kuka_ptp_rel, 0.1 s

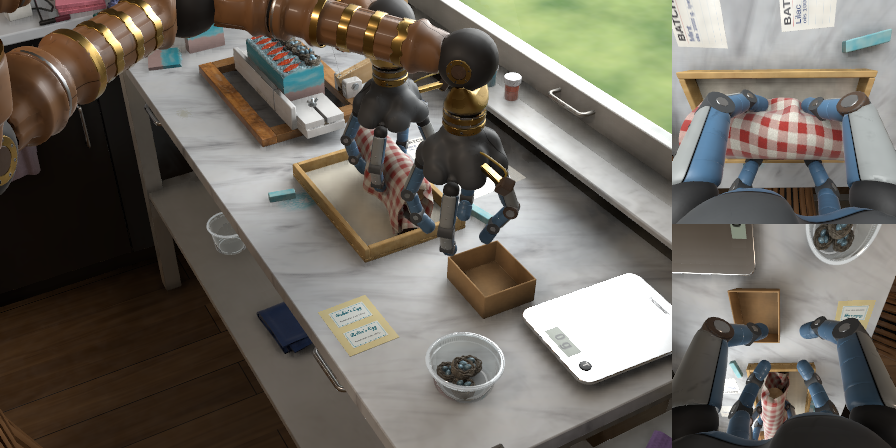R joints -45 90 96 95 91 84 -5, 728 -235 133, 0 0 -100, -71 70 1, 68, tips 0 -44 179, 44 0 179, 0 43 179, -44 0 179. L joints 22 84 -97 81 -96 82 15, 760 40 70, 0 0 -100, 71 -70 0, 76, tips 0 47 179, 46 3 179, -3 -48 179, -48 -5 179. Torso joints 392. Base. Camera 134 -1141 965, 32 73 -61, 90 -43 -4

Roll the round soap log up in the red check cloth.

R: GRIP(67.5)
L: PTP_REL {A1 0.51, A2 -0.36, A3 -0.48, A4 1.22, A5 -0.49, A6 -0.38, A7 0.82}
L: GRIP(61.1)
L: SET_index({index_x 1.1, index_y 0.0, index_z 0.0})
L: SET_ring({ring_x -1.1, ring_y 0.0, ring_z 0.1})
